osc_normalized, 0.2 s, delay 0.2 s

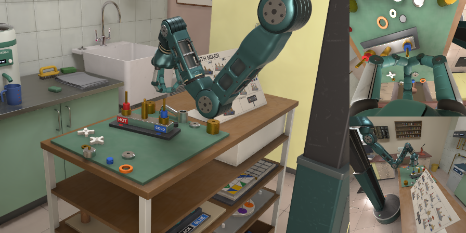R 506 -11 170, 0 0 -100, -89 45 0, 0, tips 0 -8 138, 8 5 138, -6 3 138. Base. Camera -417 900 568, 65 -68 -35, -71 -70 4

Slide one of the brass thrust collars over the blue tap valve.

[0.055, -0.080, -0.032, 0.000, 0.000, 0.000, 1.00, 0.000, -0.007, -0.003, 0.000, 0.000, 0.000, -0.006, 0.000, -0.001, 0.000, 0.000, 0.000]
